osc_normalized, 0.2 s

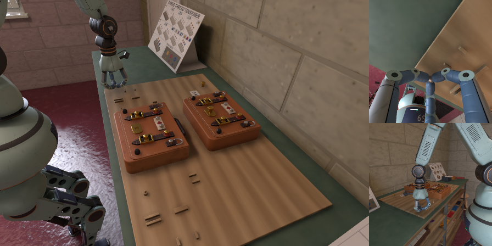R 348 30 28, -1 0 -100, -23 -97 0, 7, tips 0 -11 131, 10 6 131, -10 6 131. Base. Camera 22 -775 503, 52 57 -63, 75 -66 3

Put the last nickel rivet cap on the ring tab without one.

[0.011, -0.242, 0.074, 0.002, -0.001, -0.102, 1.00, 0.000, 0.000, 0.000, 0.000, 0.000, 0.000, 0.000, 0.000, 0.000, 0.000, 0.000, 0.000]
